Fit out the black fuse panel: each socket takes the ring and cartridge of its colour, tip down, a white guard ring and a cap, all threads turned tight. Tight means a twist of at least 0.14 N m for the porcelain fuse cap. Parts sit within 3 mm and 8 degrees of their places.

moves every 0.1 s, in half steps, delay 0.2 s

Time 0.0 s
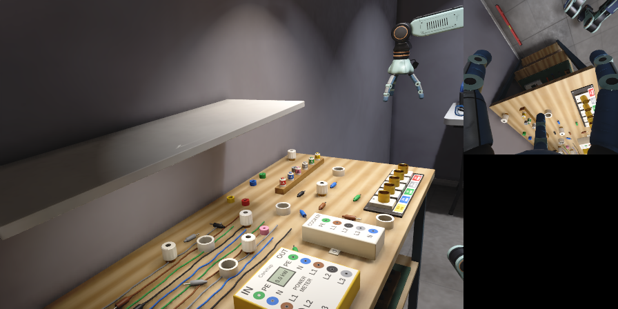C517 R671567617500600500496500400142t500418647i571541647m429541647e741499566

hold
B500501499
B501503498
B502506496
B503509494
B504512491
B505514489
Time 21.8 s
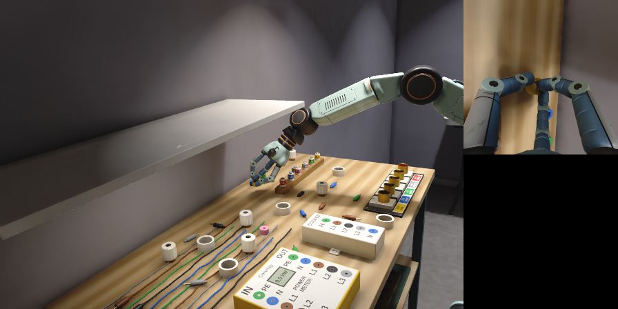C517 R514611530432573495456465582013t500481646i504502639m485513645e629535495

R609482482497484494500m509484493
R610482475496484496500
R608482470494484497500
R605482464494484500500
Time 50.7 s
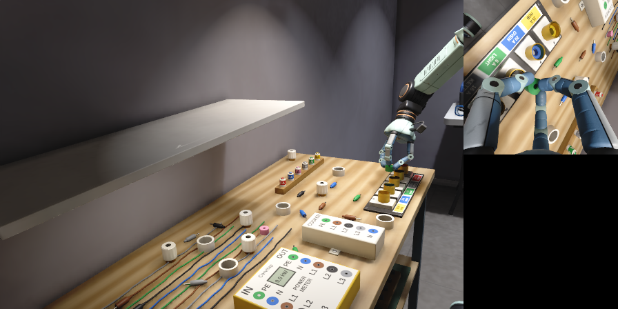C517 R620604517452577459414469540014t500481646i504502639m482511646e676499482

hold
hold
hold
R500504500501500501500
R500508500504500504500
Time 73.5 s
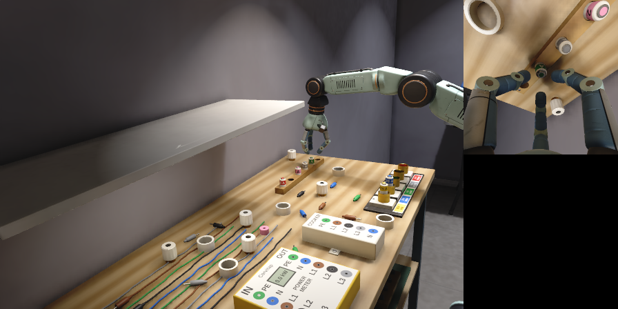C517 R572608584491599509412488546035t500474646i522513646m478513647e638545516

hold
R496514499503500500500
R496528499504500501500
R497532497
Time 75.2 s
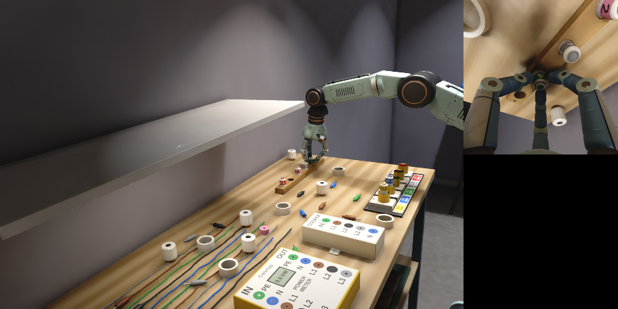C517 R571616584490599511412486545023t500480646i517510646m484509647e638544515

Rt500499500i498499500m501499499
Rt500506497i492496496m509495495
Rt500513493i484491490m516490489
R500496500t500518491i479488486m522488486
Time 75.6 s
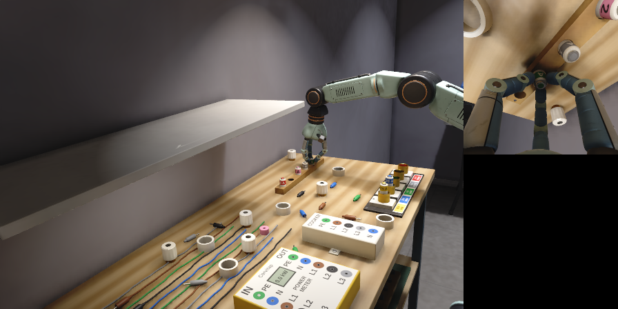C517 R571616584490599511412486545018t500481647i515509647m486508647e638544515

R501468499m520488487
R506442494499498499500i481489488
R523438472496490496500
R543452447493480493500
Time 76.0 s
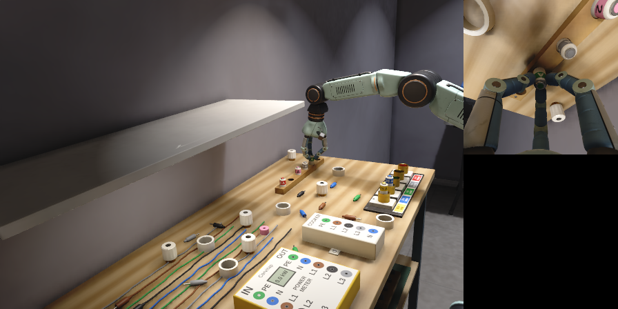C517 R571609583490599510412487545015t500483646i514508646m488507646e638543514

R557470427492472491500
R566484416490470490500
R570490414492468491500
R570490414493468493500
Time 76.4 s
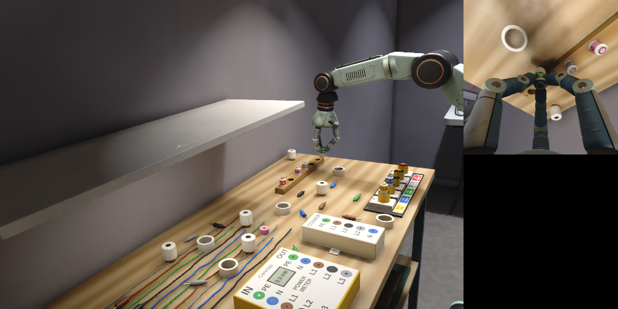C517 R583602569495600504404494528015t500483646i514508646m488507646e647524505

R571490413493468496500
R570490414496468499500
R567490414497468500500
R568490413497466500500
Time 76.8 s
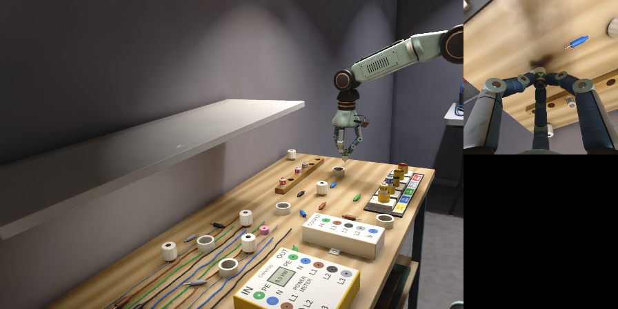C517 R598600550496600499400496505015t500483646i514508646m488507646e659509492

R568490413499466501500
R570490414500468503500
R568494416503468503500
R561502423503470503500
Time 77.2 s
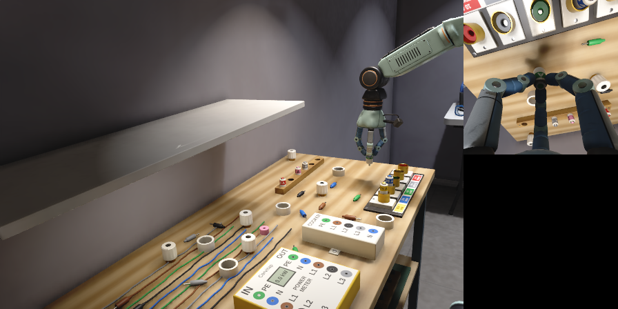C517 R613598530495600498402494480015t500483646i514508646m488507646e674498476

R546516441501478504500
R529528463500486503500
R514520483500492500500
hold
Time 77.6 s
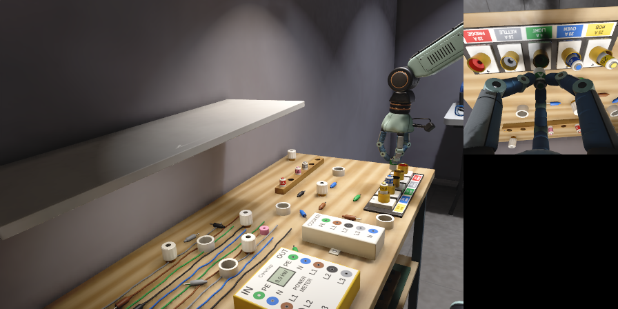C517 R623600518492600499407492464015t500483646i514508646m488507646e683495467

R500500500
Rm518488488
hold
R496504501499500499500
R493508501
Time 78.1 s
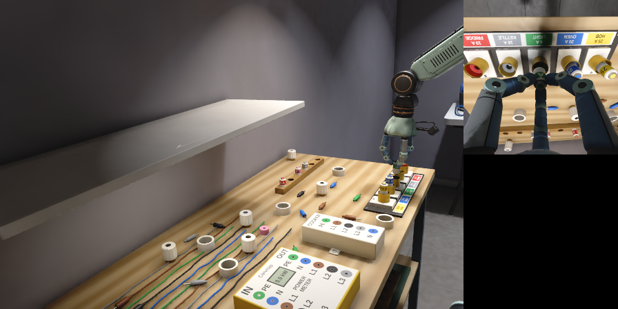C517 R624602516492600499408492462015t500483646i514508646m488507646e684494466

R494516500499500499500
R497522500499504499500
R500520500500526500500
R500518500500546500500
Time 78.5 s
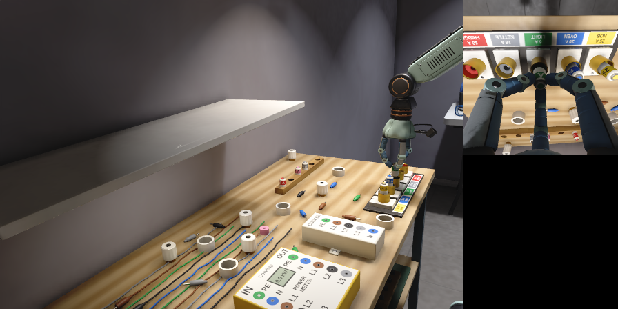C517 R623604516493600498408493462015t500483646i514508646m488507646e683495468

R500516500500556500500
R500514500500558500500
R500516500500558500500
R500514500500558500500t500517491i481488488m518489489
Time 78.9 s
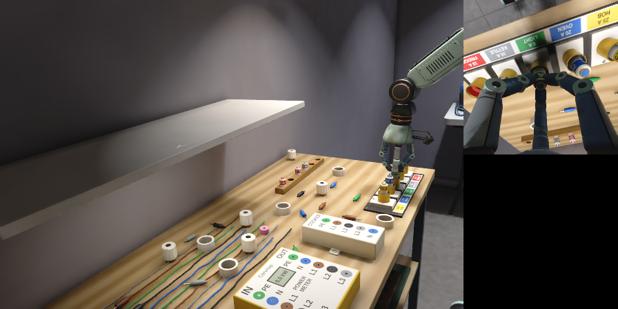C517 R623608517493600501400493501015t500483646i514508645m488507646e681495469

R500512500500558500500
R500510500500554500500
R500510500500534500500
R500508500500512500500
